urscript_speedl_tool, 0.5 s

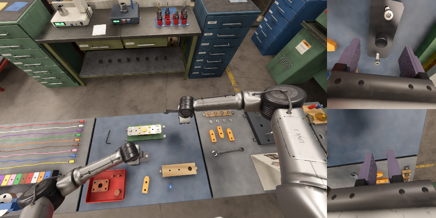R 112 671 277, 0 100 0, -8 0 100, 23. L -159 762 79, 0 100 0, -8 0 100, 73. Base. Camera 1691, 0 89 46, 100 0 0

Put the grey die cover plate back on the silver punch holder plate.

speedl(in_tool([-0.001, -0.001, 0.000, 0.00, 0.00, 0.00]), a=5) # right
rq_move(193) # right
speedl(in_tool([-0.001, 0.001, 0.085, 0.00, 0.00, -0.02]), a=5) # left
rq_move(57) # left
set_base([0.000, 0.000, 0.000])
